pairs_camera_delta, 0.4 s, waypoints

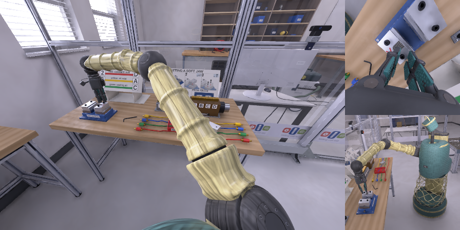R -493 -112 806, 0 83 56, -35 -52 78, 21. Base. Head -42 34. Camera 482, 0 -83 -56

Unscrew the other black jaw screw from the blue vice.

position x=+0 y=+10 z=+7 rotation rx=+0.2 ry=+22.2 rz=+14.4 | base forward=+0 left=+0 turn_left=+0.1
